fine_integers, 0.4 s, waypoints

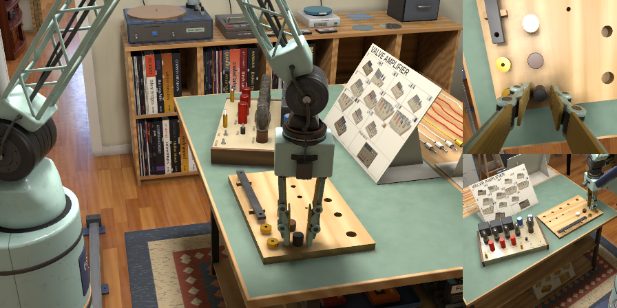R 621 -211 49, 0 0 -100, 96 -27 0, 37. Camera 233 -1270 809, 19 87 -45, 98 -22 0
62057,-21071,4859,-25014,-18988,26,3698

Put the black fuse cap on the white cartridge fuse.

62055,-21073,4840,-25027,-18999,9,0
